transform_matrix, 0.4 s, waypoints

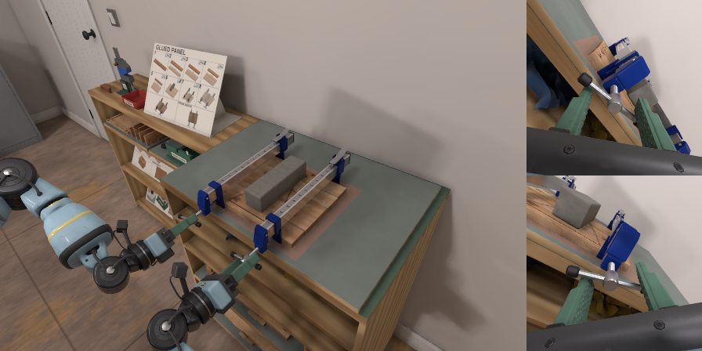R 659 -102 41, 100 1 0, 1 -71 70, 53. L 651 100 39, 100 -1 0, 0 -70 71, 53. Base. Camera 387 -445 612, 56 56 -61, 67 -74 -6
right matrix: -0.003 0.005 1.000 0.659 0.703 -0.711 0.006 -0.102 0.711 0.703 -0.001 0.041; gripper: 0.053
left matrix: 0.005 -0.004 1.000 0.651 0.710 -0.704 -0.006 0.100 0.704 0.710 0.000 0.039; gripper: 0.053
base: 0.000 0.000 0.000

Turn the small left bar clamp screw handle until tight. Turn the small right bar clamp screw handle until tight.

right matrix: -0.003 0.004 1.000 0.659 0.098 -0.995 0.004 -0.103 0.995 0.098 0.002 0.042
left matrix: 0.010 -0.005 1.000 0.651 0.106 -0.994 -0.006 0.099 0.994 0.106 -0.009 0.039
